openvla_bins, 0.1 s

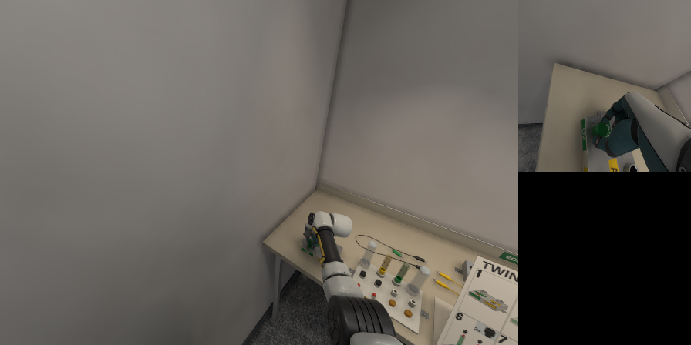R 221 301 819, 0 87 49, -29 -47 84, 13, tips 16 26 125, 15 64 126, 7 45 69, -10 41 62, -21 41 57. Base. Camera 719, 0 -87 -49

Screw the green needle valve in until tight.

128 128 128 128 128 128 49 128 127 128 128 129 128 128 128 128 128 128 128 128 128 128 128 128 128
